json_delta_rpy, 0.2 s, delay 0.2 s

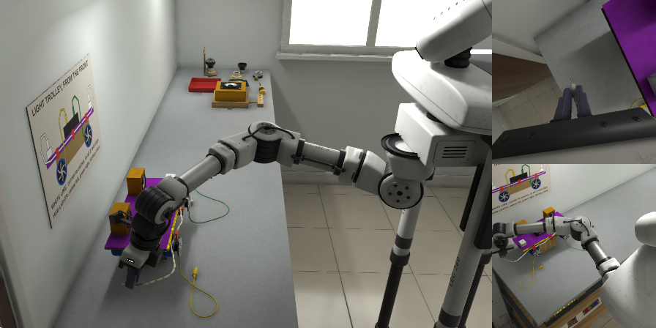R 902 124 106, 30 -4 -95, -34 -94 -6, 10. Base. Camera 724 983 868, -8 -88 -47, -100 8 2

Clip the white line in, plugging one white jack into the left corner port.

{"arm": {"position": {"x": -2.7, "y": -13.7, "z": 18.8}, "rotation": {"roll": 1.5, "pitch": 4.6, "yaw": -11.0}, "grip": 0.00}}
